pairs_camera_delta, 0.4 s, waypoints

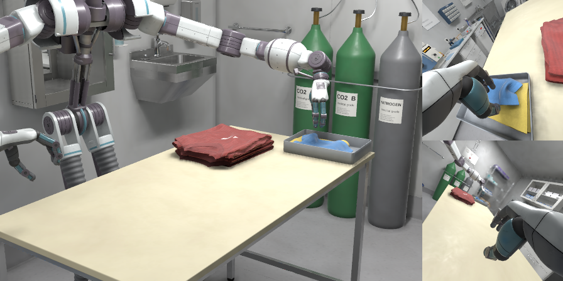R -488 75 1739, 44 76 47, 77 -59 24, 60, tips 21 18 153, 30 98 155, 6 98 155. L 432 -80 2470, 0 96 29, 1 -29 96, 44, tips 21 -26 153, 30 -90 155, 5 -90 154. Base. Camera 764, 0 -96 -29

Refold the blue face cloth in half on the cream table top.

R: position x=+0 y=+0 z=+0 grip=+1 thumb thumb_x=+0 thumb_y=+0 thumb_z=+0 index index_x=+0 index_y=+0 index_z=+0 middle middle_x=+0 middle_y=-1 middle_z=+0 | L: position x=-7 y=+6 z=-19 rotation rx=+0.0 ry=-23.8 rz=-7.8 grip=+1 thumb thumb_x=+0 thumb_y=+0 thumb_z=+0 index index_x=+0 index_y=+0 index_z=+0 middle middle_x=+0 middle_y=+1 middle_z=+0 | base forward=+0 left=+0 turn_left=+0.0
